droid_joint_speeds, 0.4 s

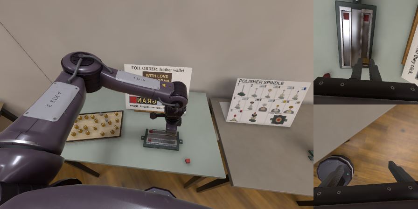R joints 6 16 69 98 1 -115 -48, 223 -642 86, 0 0 -100, -39 -92 0, 110. L joints 95 12 -109 96 -72 -4 88, 454 6 93, 12 2 -99, 99 8 12, 16. Torso joints 796. Base. Head 11 49. Camera 132 11 654, 64 13 -75, 20 -98 0

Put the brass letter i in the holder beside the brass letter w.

[0.00, 0.01, 0.00, -0.01, 0.00, 0.00, 0.00, 0.00, -0.02, -0.07, 0.00, -0.05, 0.00, -0.03, 0.04, 1.00, -0.002, 0.000, 0.000, 0.000, 0.00, 0.00]
